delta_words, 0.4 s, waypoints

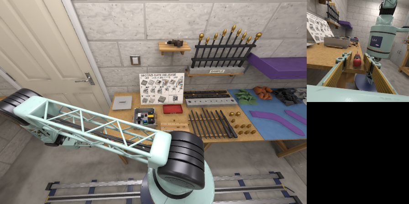R -383 798 358, 100 7 3, 3 0 -100, 52. Base. Head -51 47. Camera 1652, 0 73 68, 100 0 0

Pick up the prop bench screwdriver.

R down 14 tipaway 0 B500500500
